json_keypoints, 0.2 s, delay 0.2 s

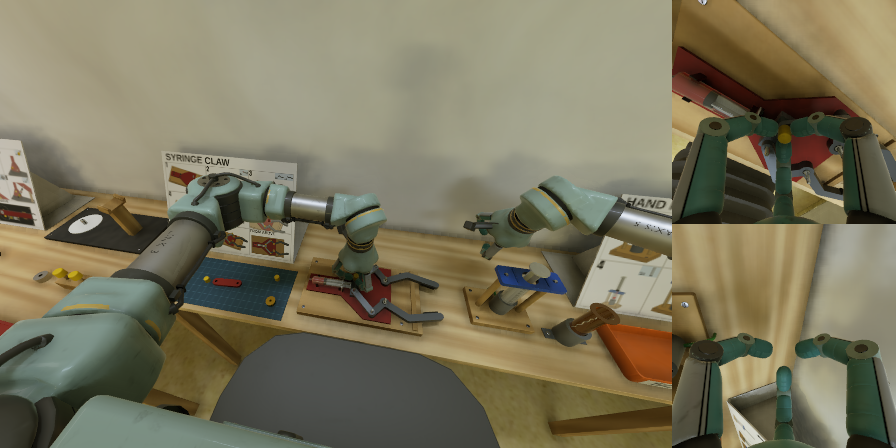R 572 -324 120, 44 -8 -89, 80 -42 43, 29, tips 0 -22 133, 19 11 132, -19 11 133. L 440 17 41, 0 0 -100, 91 -41 0, 15, tips 0 17 132, 14 -8 132, -12 -8 132. Base. Camera 107 12 582, 70 12 -71, 17 -98 0
{"right": {"points": [519.1, -314.2, 227.0, 552.6, -313.8, 109.3, 591.6, -334.1, 130.4], "thumb": [0.0, -22.5, 132.8], "index": [19.4, 10.9, 132.3], "middle": [-19.4, 11.1, 132.6]}, "left": {"points": [440.2, 17.4, 161.5, 456.3, 10.1, 41.5, 424.0, 24.6, 41.5], "thumb": [0.0, 16.6, 131.8], "index": [13.7, -7.9, 132.3], "middle": [-12.5, -7.7, 131.7]}, "base": [0.0, 0.0, 0.000]}

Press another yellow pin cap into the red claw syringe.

{"right": {"points": [519.2, -314.2, 226.8, 552.6, -313.9, 109.0, 591.9, -334.3, 130.3], "thumb": [0.0, -23.1, 132.1], "index": [19.4, 11.1, 132.3], "middle": [-18.9, 11.4, 132.3]}, "left": {"points": [437.2, 22.6, 184.8, 461.0, 12.4, 65.5, 419.6, 31.0, 64.3], "thumb": [0.0, 20.7, 131.9], "index": [17.8, -10.5, 132.4], "middle": [-17.9, -10.0, 132.2]}}
